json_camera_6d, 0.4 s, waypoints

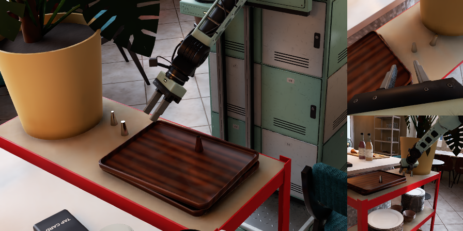R -67 -6 1668, -56 81 15, -40 -43 81, 44. Camera 890, -8 -86 -50
{"arm": {"position": [-0.067, -0.006, 1.668], "rotation": [-0.725, -0.398, -0.562, -0.396, -0.426, 0.814], "gripper": 0.044}}

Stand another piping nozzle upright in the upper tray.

{"arm": {"position": [-0.125, 0.011, 1.697], "rotation": [-0.773, -0.357, -0.524, -0.352, -0.446, 0.823], "gripper": 0.044}}
